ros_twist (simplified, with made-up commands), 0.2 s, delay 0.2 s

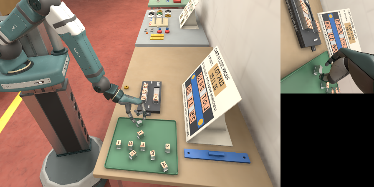R 319 527 51, 44 14 -89, -2 99 15, 18, tips 15 24 125, 15 70 126, 6 43 74. Base. Camera 885 461 671, -77 11 -63, 18 98 -5

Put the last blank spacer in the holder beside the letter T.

twist: {linear: {x: -0.001, y: 0.001, z: -0.066}, angular: {x: -0.12, y: -0.17, z: 0.16}}
gripper: {position: 0.018}
thumb: {thumb_x: 0.000, thumb_y: 0.000, thumb_z: 0.000}
index: {index_x: 0.000, index_y: 0.000, index_z: 0.000}
middle: {middle_x: 0.000, middle_y: 0.000, middle_z: 0.000}
cmd_vel: {linear: {x: 0.000, y: 0.000}, angular: {z: 0.00}}
